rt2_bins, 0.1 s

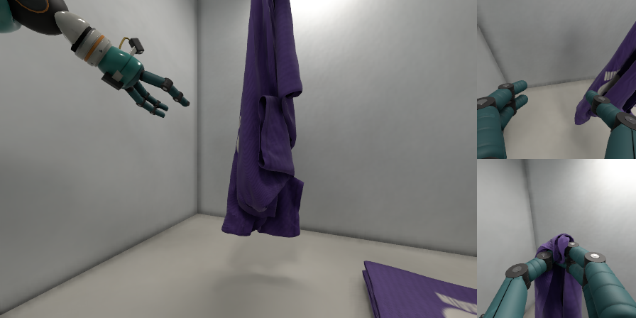R 570 1 798, 93 37 2, 37 -93 1, 0, tips 0 -4 146, 12 4 147, -12 4 147. L 568 256 444, 81 -43 -41, -46 -89 1, 85, tips 0 52 145, 12 -50 146, -12 -50 146. Base. Head 10 0. Camera 197 16 308, 99 17 0, 17 -99 0

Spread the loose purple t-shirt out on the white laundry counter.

0 128 124 127 128 127 119 255 128 128 128 128 128 128 128 128 128 127 122 129 127 127 127 82 128 128 128 128 128 128 128 128 128 128 128 128 128 128
